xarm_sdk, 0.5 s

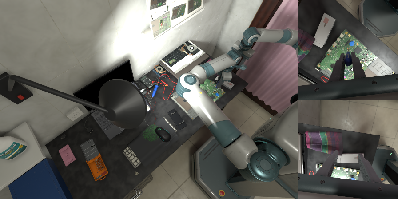R 497 -349 147, 0 0 -100, -100 1 0, 61. L 471 -162 120, -1 0 -100, -72 69 1, 20. Base. Camera 252 577 1131, 39 -27 -88, -65 -76 -5
right.set_servo_cartesian([496.8, -348.5, 147.2, 179.9, 0.2, -90.5])
right.set_gripper_position(402)
left.set_servo_cartesian([471.0, -162.0, 119.8, 179.3, -0.4, -133.8])
left.set_gripper_position(131)
base.move(0.0, 0.0, 0.0)

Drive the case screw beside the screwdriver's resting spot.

right.set_servo_cartesian([497.2, -348.6, 147.6, 179.9, 0.2, -90.5])
left.set_servo_cartesian([469.2, -159.9, 116.8, 180.0, -0.3, -204.3])
left.set_gripper_position(0)
